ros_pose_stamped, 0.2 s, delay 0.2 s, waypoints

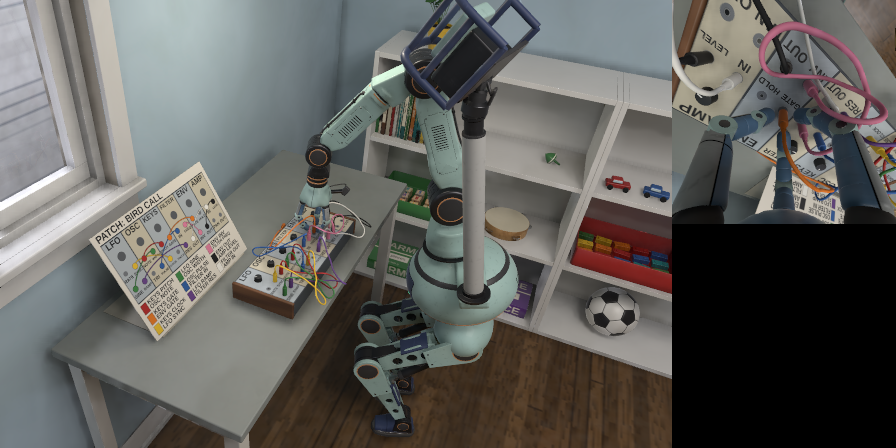R 347 19 828, 1 0 -100, 12 99 0, 25, tips 0 -21 147, 18 11 147, -18 10 146. Base. Camera 186 1343 1787, 6 -81 -58, -99 -12 7
pose: {position: {x: 0.3469, y: 0.0192, z: 0.8281}, orientation: {x: 0.061, y: 0.998, z: 0.001, w: 0.006}}
gripper: {position: 0.0253}
thumb: {thumb_x: 0.0000, thumb_y: -0.0207, thumb_z: 0.1468}
index: {index_x: 0.0178, index_y: 0.0109, index_z: 0.1467}
middle: {middle_x: -0.0178, middle_y: 0.0099, middle_z: 0.1464}
base: {forward: 0.0000, left: 0.0000, turn_left: 0.000}

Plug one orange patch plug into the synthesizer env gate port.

pose: {position: {x: 0.3464, y: 0.0186, z: 0.8278}, orientation: {x: 0.060, y: 0.998, z: 0.008, w: 0.003}}
gripper: {position: 0.0260}
thumb: {thumb_x: 0.0000, thumb_y: -0.0208, thumb_z: 0.1468}
index: {index_x: 0.0179, index_y: 0.0105, index_z: 0.1468}
middle: {middle_x: -0.0177, middle_y: 0.0098, middle_z: 0.1467}
base: {forward: 0.0003, left: -0.0001, turn_left: 0.000}
